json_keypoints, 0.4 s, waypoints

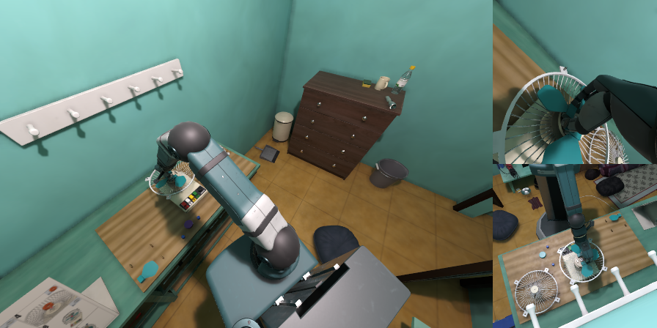R 671 211 938, 1 -5 -100, 93 37 -1, 18, tips 15 23 124, 15 70 126, 7 43 69. Base. Camera 5 132 1666, 54 -35 -77, -54 -84 0
{"arm": {"points": [669.7, 216.4, 1057.6, 653.0, 203.7, 937.9, 688.7, 217.8, 937.6], "thumb": [15.4, 22.8, 124.1], "index": [15.4, 69.7, 125.5], "middle": [6.9, 42.8, 69.0]}, "base": [0.0, 0.0, 0.000]}

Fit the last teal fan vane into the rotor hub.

{"arm": {"points": [669.9, 216.3, 1068.0, 653.3, 204.0, 948.3, 688.6, 218.0, 948.0], "thumb": [15.4, 23.0, 124.1], "index": [15.4, 69.1, 125.5], "middle": [6.2, 42.9, 74.0]}}
